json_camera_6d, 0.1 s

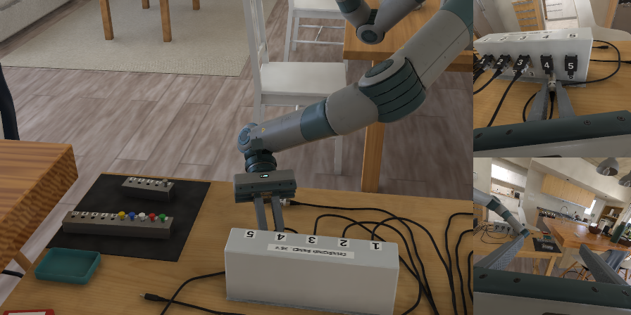R 151 -537 1680, -49 51 -71, -87 -34 36, 128. L 76 178 1141, 12 83 -55, -99 8 -9, 17. Camera 761, -3 -86 -50
{"right": {"position": [0.151, -0.537, 1.680], "rotation": [0.051, -0.791, -0.609, -0.869, -0.336, 0.362], "gripper": 0.128}, "left": {"position": [0.076, 0.178, 1.141], "rotation": [0.028, -0.553, -0.833, -0.993, 0.083, -0.089], "gripper": 0.017}}

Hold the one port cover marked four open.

{"right": {"position": [0.151, -0.537, 1.680], "rotation": [0.052, -0.791, -0.609, -0.869, -0.336, 0.362], "gripper": 0.128}, "left": {"position": [0.082, 0.172, 1.143], "rotation": [0.008, -0.551, -0.835, -0.997, 0.063, -0.050], "gripper": 0.000}}
